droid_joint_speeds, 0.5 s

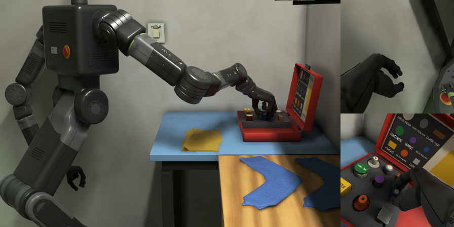R joints 29 51 -33 90 22 -59 68, 552 -414 846, 21 8 -97, 81 -57 13, 14, tips 14 31 124, 24 60 125, 6 60 125, -10 43 55, -22 42 51. L joints -31 20 -37 58 -112 -47 152, 71 254 488, 28 5 -96, -95 -16 -28, 16, tips 15 -31 124, 23 -62 125, 7 -63 125, -10 -40 66, -21 -39 59. Torso joints 327. Base. Camera -880 -1613 1274, 61 76 -22, 78 -63 -2

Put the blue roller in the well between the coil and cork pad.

[0.00, 0.00, 0.00, 0.00, 0.00, 0.00, 0.00, 0.74, 0.001, -0.013, -0.001, 0.000, 0.017, 0.000, 0.000, 0.017, 0.000, 0.000, -0.002, 0.005, 0.001, -0.004, 0.003, 0.00, 0.00, 0.00, 0.00, 0.00, 0.00, 0.00, 0.83, 0.000, 0.000, 0.000, 0.000, 0.000, 0.000, 0.000, 0.000, 0.000, 0.000, 0.000, 0.000, 0.000, 0.000, 0.000, 0.000, 0.000, 0.000, 0.000]
